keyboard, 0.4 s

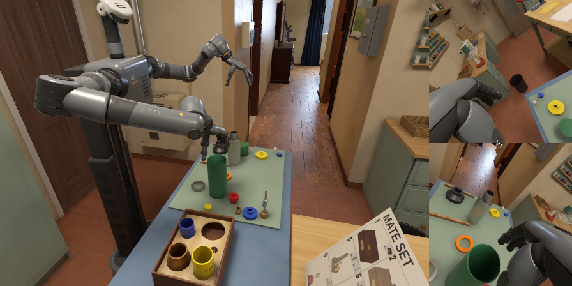R -17 432 766, 0 100 0, 70 0 72, 91, tips 17 -7 124, 29 101 125, 6 101 124, -13 40 67. L 115 287 1219, 0 100 0, -99 0 11, 96, tips 17 13 122, 29 -106 123, 6 -107 125, -18 -107 121. Base. Camera 663, -2 46 89, 100 4 0

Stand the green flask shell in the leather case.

R> d8 f14 w23 e1 x1
